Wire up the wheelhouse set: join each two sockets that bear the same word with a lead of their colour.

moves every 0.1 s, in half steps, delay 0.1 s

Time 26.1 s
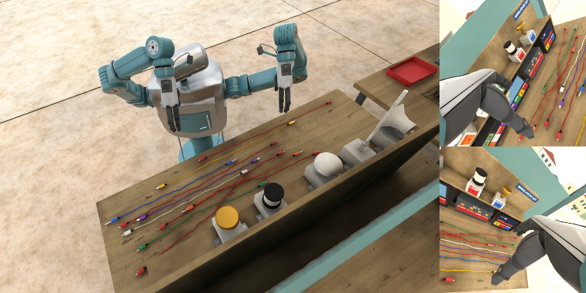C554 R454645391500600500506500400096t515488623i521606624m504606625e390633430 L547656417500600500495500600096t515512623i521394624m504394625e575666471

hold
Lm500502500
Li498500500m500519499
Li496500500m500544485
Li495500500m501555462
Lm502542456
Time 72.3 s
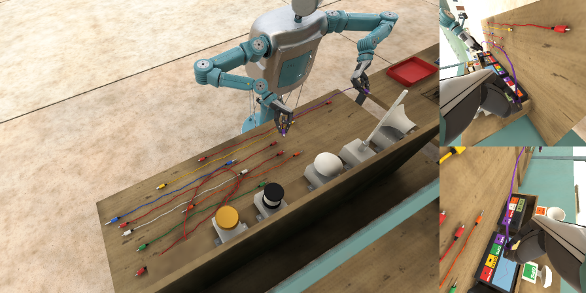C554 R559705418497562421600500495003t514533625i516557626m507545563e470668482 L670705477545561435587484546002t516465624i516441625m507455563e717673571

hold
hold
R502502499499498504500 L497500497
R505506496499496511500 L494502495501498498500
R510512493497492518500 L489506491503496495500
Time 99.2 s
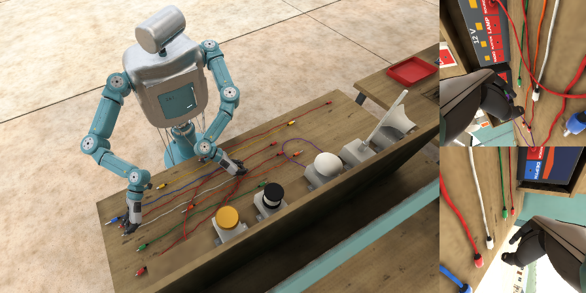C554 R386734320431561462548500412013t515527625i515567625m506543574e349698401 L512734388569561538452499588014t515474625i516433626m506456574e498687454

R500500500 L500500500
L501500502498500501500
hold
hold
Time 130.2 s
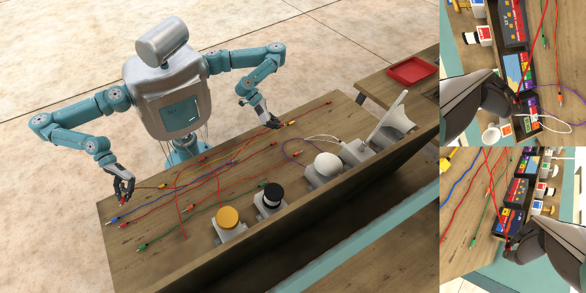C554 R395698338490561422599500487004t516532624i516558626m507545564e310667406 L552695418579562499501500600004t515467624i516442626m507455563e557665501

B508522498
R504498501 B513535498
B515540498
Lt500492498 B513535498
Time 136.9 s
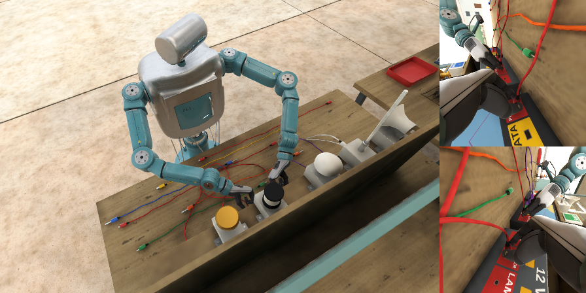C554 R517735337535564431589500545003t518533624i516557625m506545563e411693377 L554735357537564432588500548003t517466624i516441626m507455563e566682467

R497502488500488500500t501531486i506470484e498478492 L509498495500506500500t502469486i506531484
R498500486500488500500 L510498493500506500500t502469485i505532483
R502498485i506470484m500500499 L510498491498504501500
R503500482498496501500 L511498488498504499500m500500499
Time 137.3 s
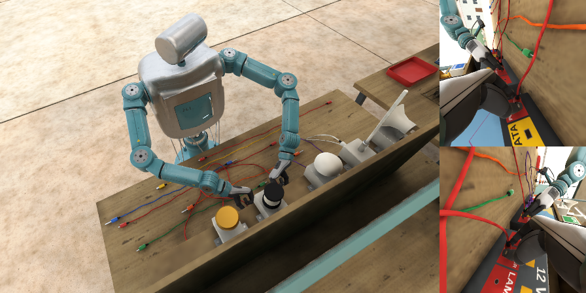C554 R516735336539564434586500551002t518534624i516557625m506545563e411690376 L554734357534564431590500544001t517465623i516442626m507455563e566685467

R503500480 L512500486
R504500478499496498500 L514500485498502499500
R503500476 L514498483498502501500
R503502476498498501500 L515500481500502500500
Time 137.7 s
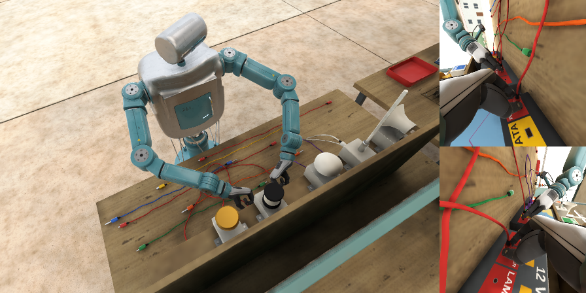C554 R517734336542564436584499554002t520534624i516557625m506545562e412691376 L555734356532564430591500541001t517464623i517441626m507455563e565687467

R504502478498498501500 L517500480
L518498482498500499500
R503502480 Lt501471487
hold
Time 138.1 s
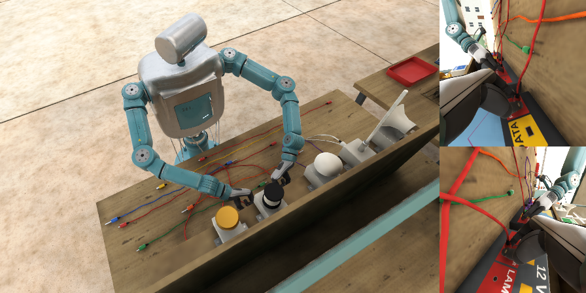C554 R517734335543564437583500556002t520534624i516557625m506545562e413691377 L555734355530564429592501539001t519464623i517441626m507455563e564688466

hold
R502502485498510501500t499516495i503484494 L509500489499492498500t500485494i502518493
R503502491498516501500t501500500i500499500 L504502493499486498500t499500500i500500501
R503504495500518500500t500499500i500501500e501482496 L502502493498486499500t500501500i500499500
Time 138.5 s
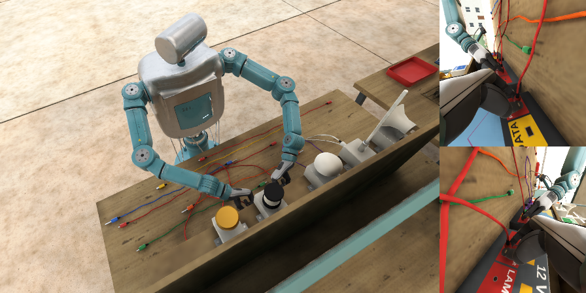C554 R517734335540564435585500552002t520534624i516557625m506545562e413689376 L555734355532564431591500542002t519464623i516441626m507455563e565686466

R502504499499514498500t499499500i499502500 L501502496498488499500t500501500i500499500
R501504502500508500500t499498499i500501499 L498502501t500501500i500499499
R499500502500502500500t500498500i500502500 L497498503t500502499i500498499e504482499
R494494508501496498500t498495500i499506500m500499504 L496492507t499506500i500494499m500501504e506478507
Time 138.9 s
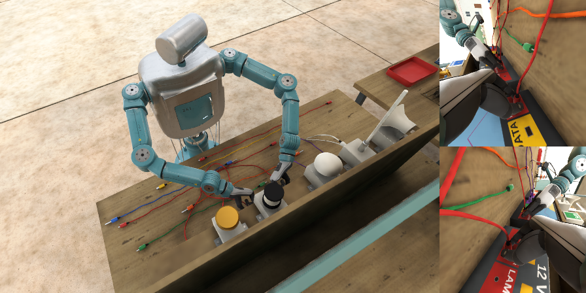C554 R517735335535564431589500545006t520531624i516560625m506545562e413689376 L555734355537563432588500548006t519467624i516438626m507455563e565682465

R488486516504492493500t497496500i499506500 L491482517500498500500t497507501i499495500m500501506e512468511
R473472527506486486500t496498500m500499508 L482470537t497504501i499497500
R460462535508480483500m500500505 L474462554501498502500m499500506e526454545
R444456537508480483500m500500503 L469454565501496502500m499500502e529488562
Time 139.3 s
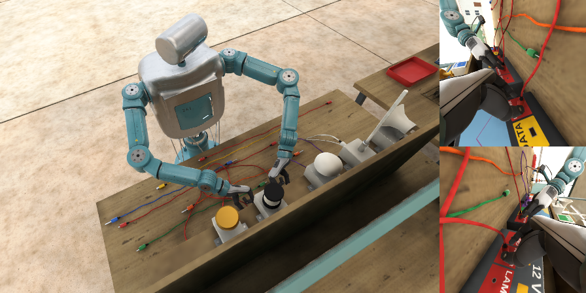C554 R514731339544563437585492552012t517528624i515566625m506543569e403687374 L553730360538563432587500549013t516473624i516433626m507456568e569674471

R436456538508484483500m500500502 L468450574500492500500m500500502
R428456538505492488500m500500502e408480498 L470448580500490500500m500500502
R424454539503500495500m500500502e409472502 L468444582500490500500
R423454542502506499500m500500502 L467444587500490500500m500500502
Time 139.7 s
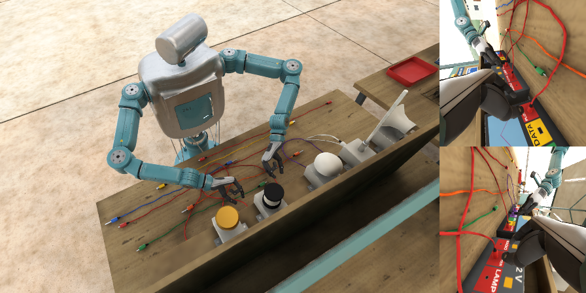C554 R500721347556561443579482559012t516528624i515567625m506543571e383683373 L546719376541563434585500553013t516473624i516433625m506457571e574675487

R422454540501512502500m500500502 L467444587500490500500m500500502
R420454534499516504500m500500502 L473446583500490500500m500500502
R419458528497518505500 L480452579502490499500
R415464517498520507500 L502462568502488499500
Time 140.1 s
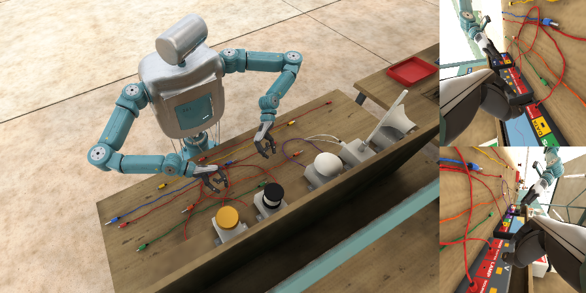C554 R483711355549561438584484551012t516528624i515567625m506543573e366683377 L540707395546563437580500559013t516473624i516433625m506457574e576672500

R409470504498522509500 L523472556500486500500
R406476493498524509500 L543482548501484502500
R402480485498526509500 L556488542502484499500
R400482480498528509500 L561490538502484499500
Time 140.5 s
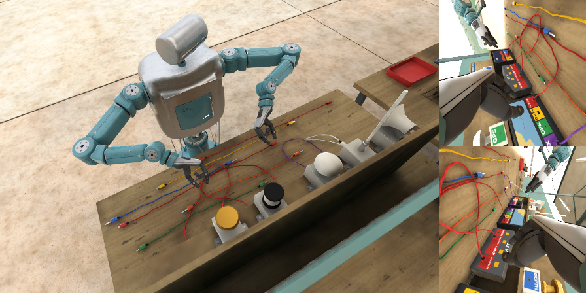C554 R463705355535563430593489536012t516528624i515567625m506543574e351678385 L546702407552563443574500568013t516473624i516433625m506457574e576670513

R399482478497528511500 L563490538500484500500
R399482478498526509500 L563490542500484500500
R399482478498524509500 L561492544500482500500
R402482479498524507500 L559492543500482500500
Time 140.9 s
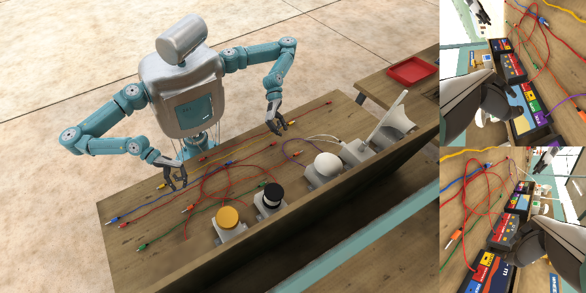C554 R441702350516563424598496518012t516528624i515567625m506543574e338673396 L559700416559563449565500576013t516473624i516433625m506457574e573669526

R408484479500522506500 L556492542502484499500
R428488484501516504500 L545494532502488499500
R453492489501510504500 L529496521500492500500
R477496494501506502500 L515498508
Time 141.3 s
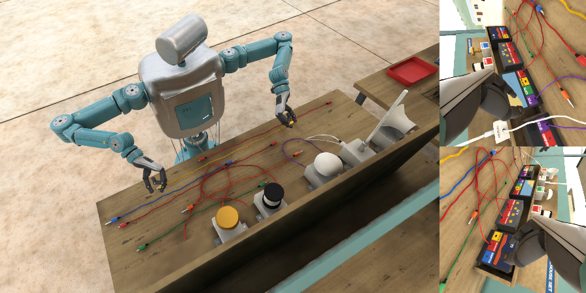C554 R423698346504563423600500504012t516528624i515567625m506543574e330669406 L570698424564563456557500582013t516473624i516433625m506457574e570669534

hold
R499500498
hold
hold
hold
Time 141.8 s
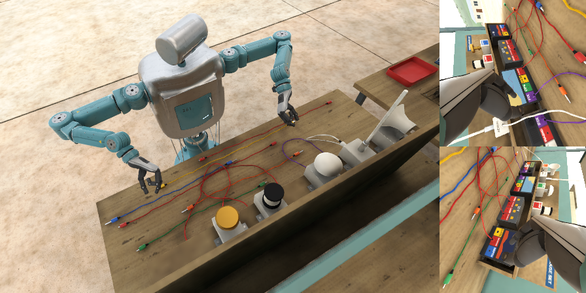C554 R421698345502563423600500503012t516528624i515567625m506543574e330668407 L571698424564563457556500583013t516473624i516433625m506457574e569669534

B498503500
B494514500
B488528500
B485538501
B485538501
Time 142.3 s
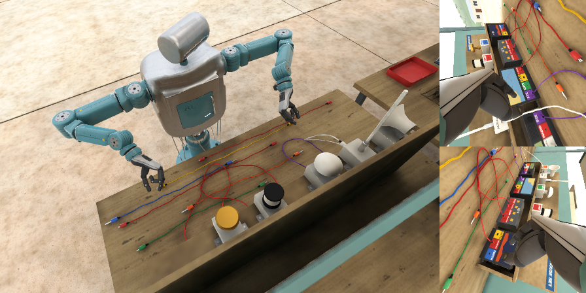C554 R426698352502564423600500503012t516528624i515567625m506543574e337668415 L576698431564563457556500583013t516473624i516433625m506457574e577669543

B488528501
R497502497500500500500 B494512500
hold
hold
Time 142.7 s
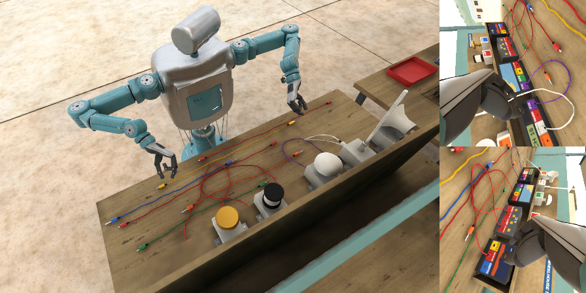C554 R434698361502563422600501503012t516528624i515567625m506543574e342668422 L584698440564563456556500583013t516473624i516433625m506457574e582669550

hold
hold
hold
hold
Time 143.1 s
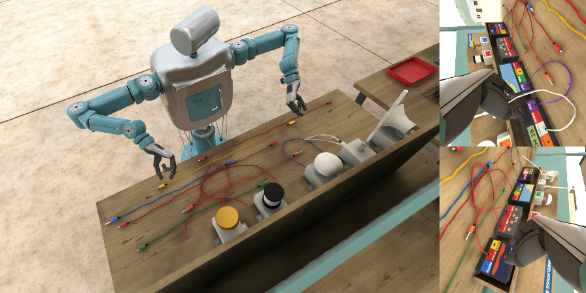C554 R434698360502563423600500503012t516528624i515567625m506543574e342668421 L583698439564563457556500583013t516473624i516433625m506457574e581669549

hold
hold
R504504499500504500500t499499500 L498500494500494500500t500501500
R509510495500512500500 L496500487500488500500
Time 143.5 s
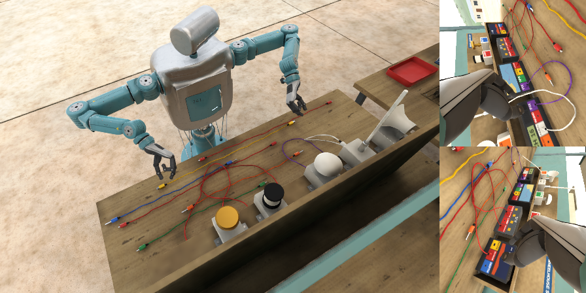C554 R433698360502563423600500502012t516528624i515567625m506543574e342669421 L583698439564563457556500583013t516473624i516433625m506457574e582669549

R516516489500520500500 L495502476500480500500
R521522485500528500500 L493502469500470500500
R525526484500534500500 L489500464499464498500
R525526484498536501500 L489498462499462498500
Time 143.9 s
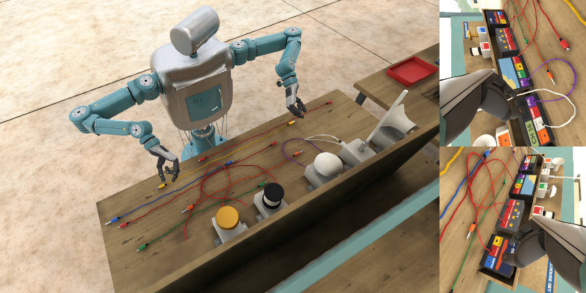C554 R437702358489563423599501486013t515527624i515567625m506543574e349673411 L582698434571563469540500591014t515474624i516433625m506457574e586670535

R522524489498536501500 L488498466499462498500
R521526492498536501500 L485498469499462498500
R521528494498536501500 L485500471499462498500
R521528492500536500500 L485500471500462500500
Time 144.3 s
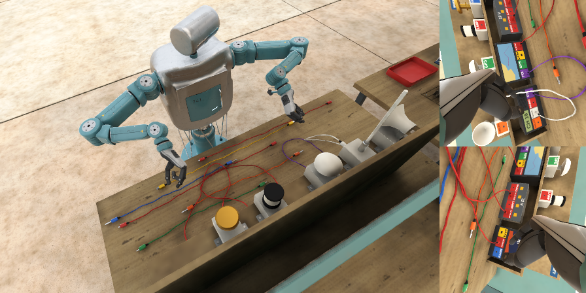C554 R440707356469563428592500460013t515527624i515567625m506543574e363680400 L580698428577563489514500599014t515474624i516433625m506457574e588671513

R521528492500534500500 L486500469502462499500e484496398
R522530489498534501500 L488500466501462498500e476494399
R521530487499534502500 L490504465499462498500
R523530487501534502500 L490510465499466498500
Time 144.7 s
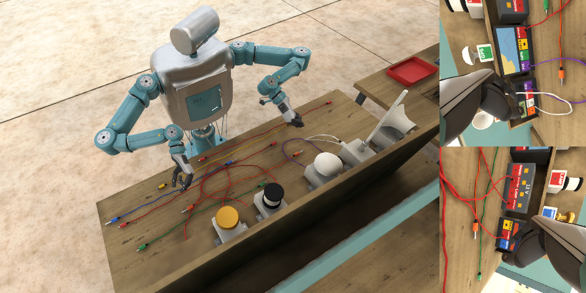C554 R444714354452562438579500438013t515527624i515567625m506543574e378687393 L577698422577562512486500599014t515474624i516433625m506457574e584671492

R521532487500528500500e564520483 L493526469499470498500
R517536487498524501500e551516489 L498542473500474500500
R514536485498518501500 L503562476500480500500
R514538485500514500500 L506576477500486500500
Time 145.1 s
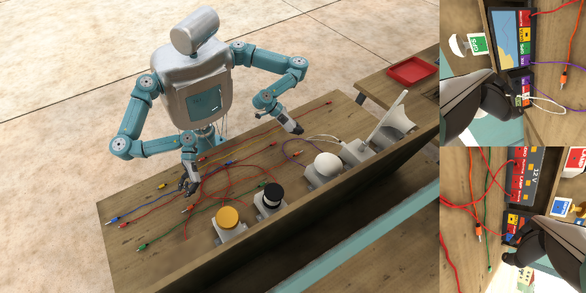C554 R448721351440562449564500423013t515527624i515567625m506543574e390691391 L576705416573562528464500593014t515474624i516433625m506457574e578676480

R512540486500510500500 L509584481500490500500
R512540486500510500500 L511586482499490498500e482538482
R512538486500510500500 L509586483499490498500e480536481
R511536488500510500500 L508580483500490500500e480536481
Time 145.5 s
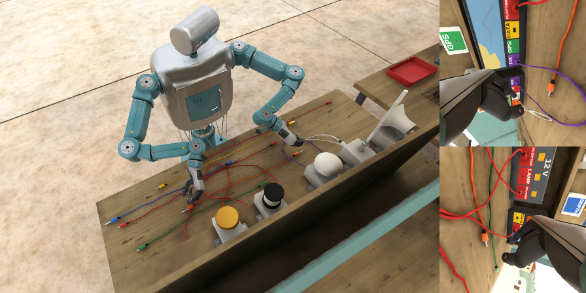C554 R451729348435561455557500418013t515527624i515567625m506543574e396695391 L578723412571561535456500590014t515474624i516433625m506457574e574684476

R508526491 L506562486e483528486
R506516492499504498500 L505538490498496501500
R503508497 L501516498
R500504500500500500500 L500506500
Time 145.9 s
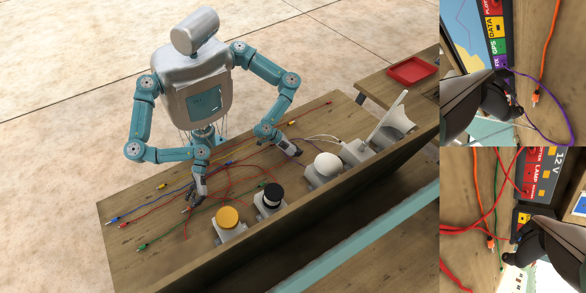C554 R452734347434562458554500416013t515527624i515567625m506543574e399697391 L579734410569562538452500588014t515474624i516433625m506457574e572689474

hold
hold
R498506499 L500506500
R494514495 L500514500
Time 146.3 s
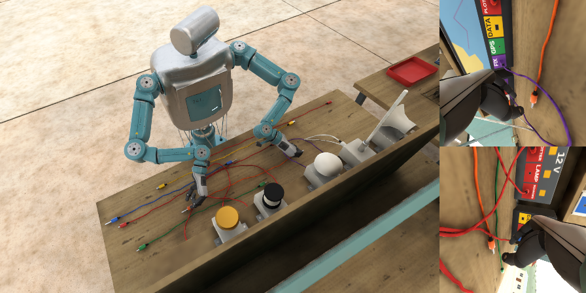C554 R452734347434562458554500416013t515527624i515567625m506543574e398698391 L579734410569562538452500588014t515474624i516433625m506457574e572689474

R490526495500502500500 L498526501
R489534493 L498534501500498500500
R494534495 L500534500
R500530500 L500530500
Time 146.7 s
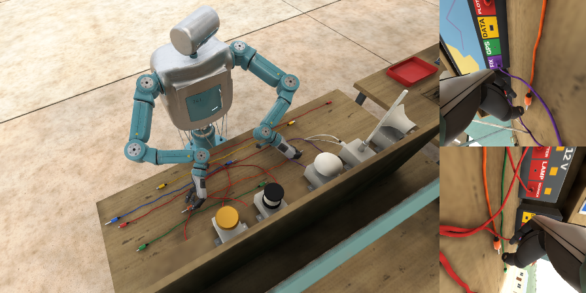C554 R450740345433562458553500415013t515527624i515567625m506543574e397700393 L579740410569562539451500587014t515474624i516433625m506457574e570692473

R507524504 L500524500
R510520505 L500520500
R508514506 L500514500
R508508506 L500508500
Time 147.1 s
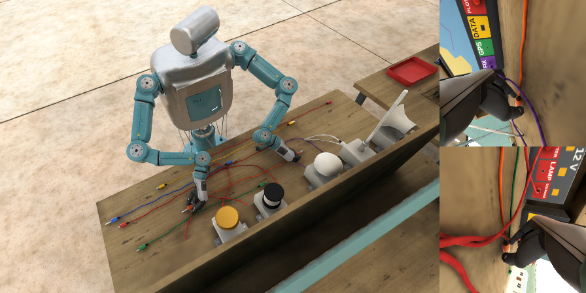C554 R451745346433562458553500415013t515527624i515567625m506543574e399702393 L579745410569562538451500587014t515474624i516433625m506457574e569694473

hold
hold
hold
Rt500504500i501495500 Lt500495500i500505500
hold
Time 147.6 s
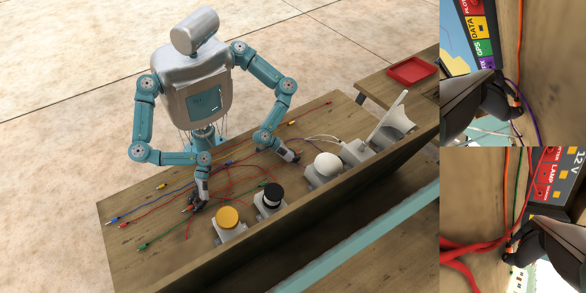C554 R452745347433562458553500415013t515527624i515567625m506543574e400703393 L579746410569562538451500587014t515473624i515433625m506457574e569695473

Li500506500
Rt500503500i500495500 Lt501496500i501506500
Ri500495500 Lt501496500i501506500
Rt500503500i501495500 Li501507499
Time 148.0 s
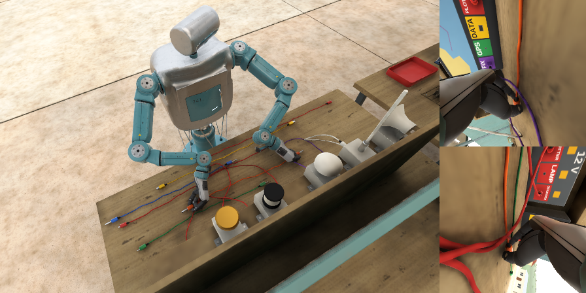C554 R452745347433562458553500415006t515531624i515562626m506543574e400703393 L579745410569562538451500587006t515468624i515438626m506457574e569695473

Ri501494500 L501502502t500496500i501508499
Rt500499500i500498499 Lt500495499i501509498
Rt500505499i501492498 Lt501488496i502515495m500500497
Rt501512497i502487496m500500497 Lt502482494i504520492
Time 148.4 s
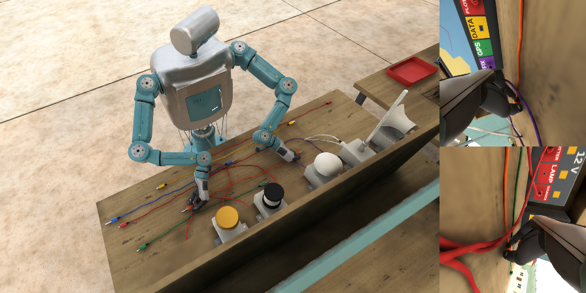C554 R452745347433562458553500415005t515531624i516559626m506543574e400703393 L579745410569562538451500587003t515467625i515441627m506457574e569695473

Rt501510498i502490497 Lm500500497
Rt500507498i501492497m500500497 Lm500500497
Rt500507498m500500497 Lm500500497
Rm500500497 Lm500500497
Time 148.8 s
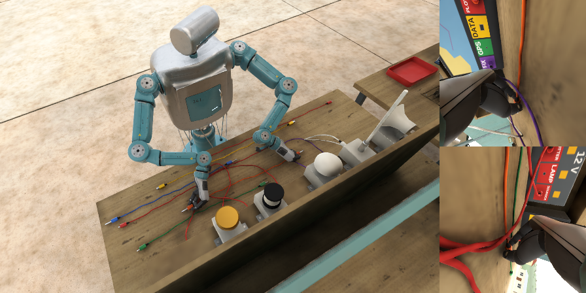C554 R452745347433562458553500415003t515533624i516558625m506543571e400703393 L579745410569562538451501587002t515466624i518442626m506456570e569694473

Ri501492498m500500497
Lm500500497
Rm500500497
R500494500 L498500501
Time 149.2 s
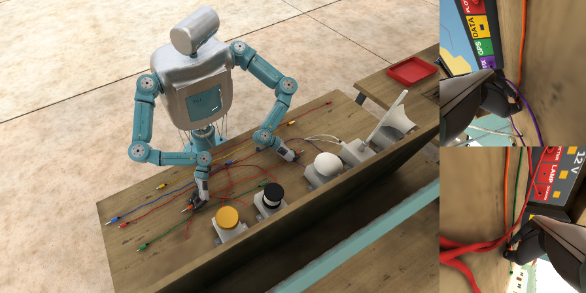C554 R452745347433562458553500415003t515533624i516558626m507544568e400703393 L579745410569561538451501587002t515466624i518442626m506456566e569694473

R500484500 L498488501502502501500m500500497
R501464504500498500500t501508498m500501498e495480491 L497468503502504501500
R500442508500494500500e490470488 L495440504500508500500t502485495i500516494m500499498
R500428513500490500500e482466489 L490426507500514500500t502490497i499511496
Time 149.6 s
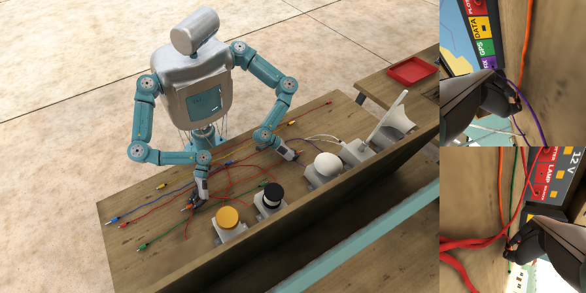C554 R452740347434562457554500416004t515533624i516558626m507544565e398699392 L579740410569561537453500588002t514466624i519443626m506456563e571691475

R500424521500486500500 L485418513500520500500t501492498i499510497
R502422527500482500500 L480420516500526500500e532454530
R502422529500478500500 L477420519500532500500e531452535
R501424531501476502500m500500499 L475420522500534500500t501489497i502512496e530454539
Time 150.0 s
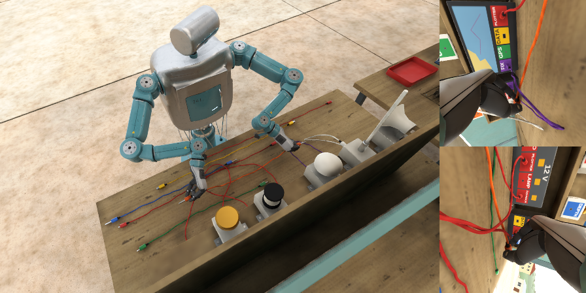C554 R453724352440562450564500423004t515533624i516558626m507545564e393692390 L575723413575562525468500595004t514467625i516442626m506455563e578682481

R501426533501476502500 L475420522501534502500t501491498i502510497
R501426533500476500500 L477420521502534501500t501489497i502512496
R501424531500476500500 L477420521500534500500t501487496i502513495
R501426531500476500500 L477422521500534500500t501491498i502510497
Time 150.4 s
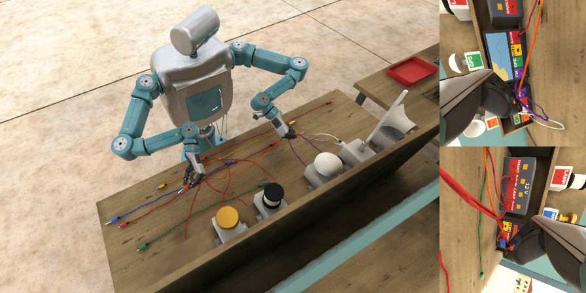C554 R453708358450562439577500436004t515533624i516558626m507545564e388685389 L570706416578562505494500600003t514467625i516442626m506455563e583673490

R501428531500478500500 L479426519500532500500i502510497
R501440525500482500500e485466498 L482436516500528500500
R499458517500486500500 L487454512500520500500
R501478510500492500500 L492474509501510502500
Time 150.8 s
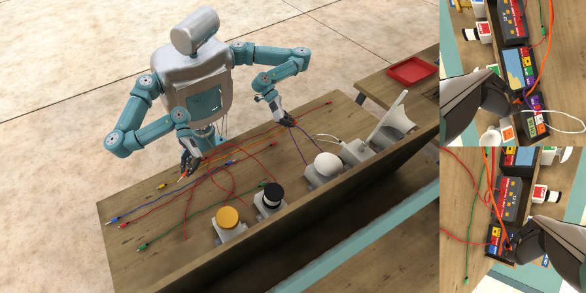C554 R454694364459561432586500448004t515533624i516558626m507545563e385678389 L566692420578561487516500599000t515463624i517448625m506455563e586667498

R501492504 Lt501496499i500504499m500500501
L502500499500500500500t500501501i499498501m500501511
Lt500498501i499500501
L500500500t500497501
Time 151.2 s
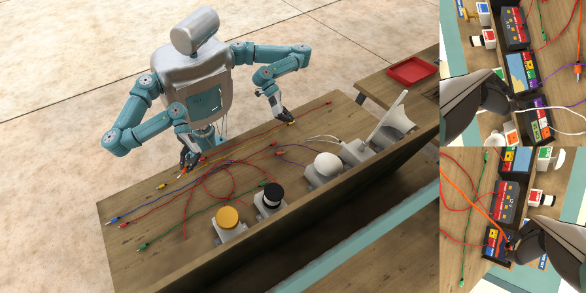C554 R454692365461561431587500451004t515533624i516558626m507545563e385678389 L565690420577562485519500598000t515462624i517448625m506457569e586667499

R500500500 L500500500t500495500
Lt501493498i501507498
Lt501491497i502509497m500500497
Lt501495498i501505498
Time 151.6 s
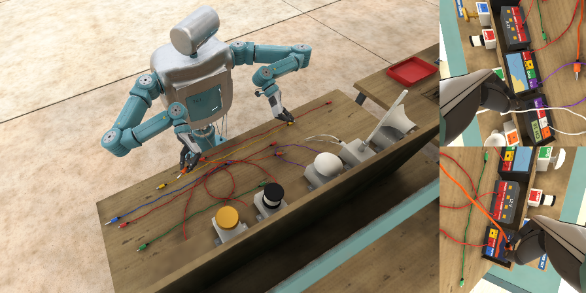C554 R454692365461561431587500450004t515533624i516558626m507545563e385678389 L565690420577562485519500598000t515459625i517449626m506456573e586667499

Lm500500497
Lm500500497
L497510497500496500500t500499499i500501500m500500499
L494526493500492500500t500507500i499492501m500500502
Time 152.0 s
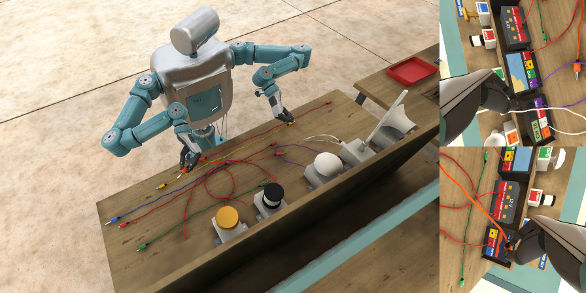C554 R454692365461561431587500450004t515533624i516558626m507545563e385678389 L565690420577562486518500598000t515460624i517448626m506456569e586667498

L487552485500482500500t500513500i499486500m500500505
L481574479500474500500t500513500i498484500
L477588473500470500500i499489499
L476594476499470498500i499495499e461548426
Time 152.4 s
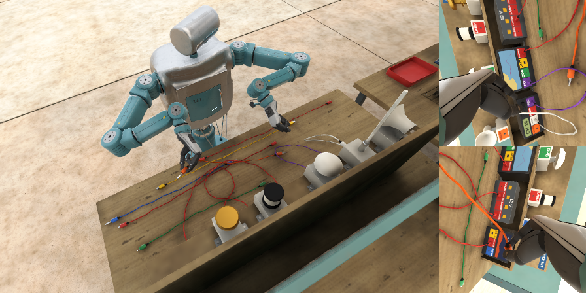C554 R454692365461561431587500450004t515533624i516558626m507545563e385678389 L562705416578562499501500600013t515472624i515433626m506456574e581675486

L479594479499472498500e461548439
L482592482500478500500e464550455
L487588485500484500500e468548468
L491582490500488500500
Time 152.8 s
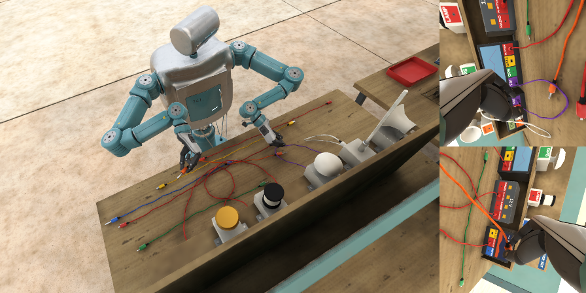C554 R454692365461561431587500450004t515533624i516558626m507545563e385678389 L558724413578561513484500599014t515474624i515433625m507456574e574685475

L494562493500492500500
L497542497500496500500
L498522499
hold
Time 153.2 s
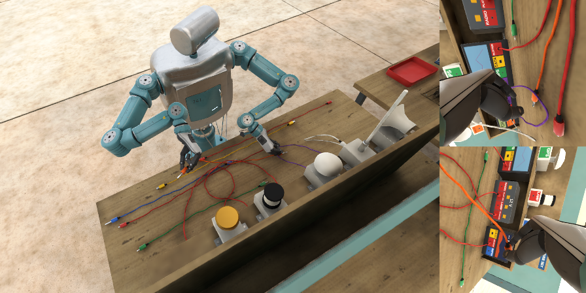C554 R454692365461561431587500450004t515533624i516558626m507545563e385678389 L557734412577561516479500598014t515474624i515433625m507456574e570691473

hold
hold
L502508499
L504520501
L506532500
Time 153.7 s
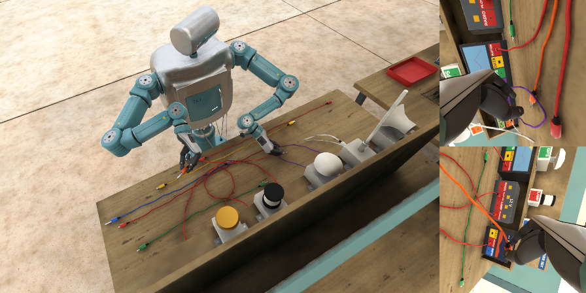C554 R454692365461561431587500450004t515533624i516558626m507545563e385678389 L557736412577561516480500598014t515474624i515433625m507456574e570692474

L506538500500498500500
L500538500
L494532500
L491520498
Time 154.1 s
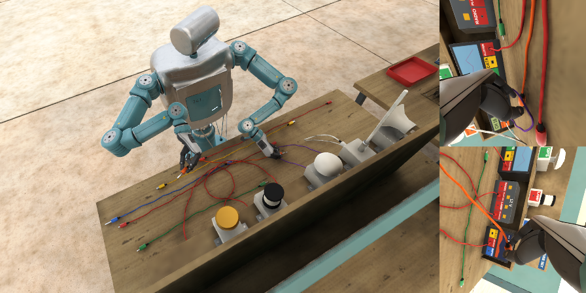C554 R454692365461561431587500450004t515533624i516558626m507545563e385678389 L558744412577561517479500598014t515474624i515433625m507456574e569696474

L494514500i500501500e496500495
L496508499t501500500
Li501501500
hold
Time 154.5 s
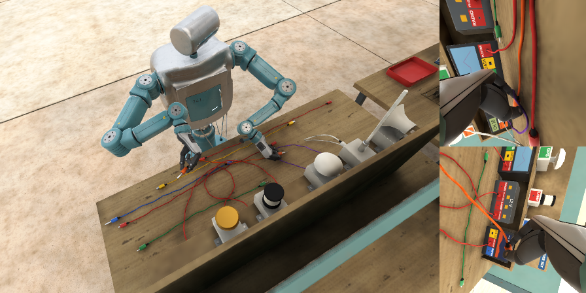C554 R454692365461561431587500450004t515533624i516558626m507545563e385678389 L557745412577561517479500598013t514473624i515432626m507456574e568696473

Lt501498501i501504500
Lt501496501i501506500
Lt501496500
Lt501494500i501508500
